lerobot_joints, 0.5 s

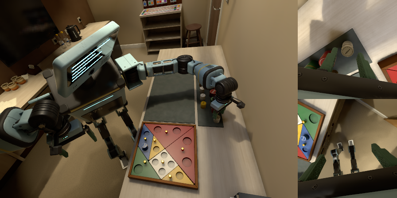R joints 154 35 -88 109 122 -100 78, 413 -128 274, 0 0 -100, 0 -100 0, 110. L joints 115 70 -76 78 86 -97 11, 524 545 74, 0 0 -100, 7 -100 0, 47. Torso joints 328. Base. Camera 829 62 767, -67 23 -70, 48 86 -17
{"right_j1.pos": 154.3, "right_j2.pos": 34.6, "right_j3.pos": -88.2, "right_j4.pos": 109.1, "right_j5.pos": 121.7, "right_j6.pos": -99.6, "right_j7.pos": 77.7, "right_grip.pos": 100, "left_j1.pos": 115.1, "left_j2.pos": 70.2, "left_j3.pos": -76.0, "left_j4.pos": 78.3, "left_j5.pos": 86.1, "left_j6.pos": -96.7, "left_j7.pos": 11.3, "left_grip.pos": 42, "t1.pos": 327.7, "forward.pos": 0.0, "left.pos": 0.0, "turn_left.pos": 0.0}

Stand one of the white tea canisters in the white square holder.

{"right_j1.pos": 154.3, "right_j2.pos": 34.6, "right_j3.pos": -88.2, "right_j4.pos": 109.1, "right_j5.pos": 121.7, "right_j6.pos": -99.6, "right_j7.pos": 77.7, "right_grip.pos": 100, "left_j1.pos": 113.1, "left_j2.pos": 70.4, "left_j3.pos": -76.2, "left_j4.pos": 78.6, "left_j5.pos": 85.8, "left_j6.pos": -94.4, "left_j7.pos": 11.5, "left_grip.pos": 42, "t1.pos": 327.8, "forward.pos": 0.0, "left.pos": -0.3, "turn_left.pos": 0.0}
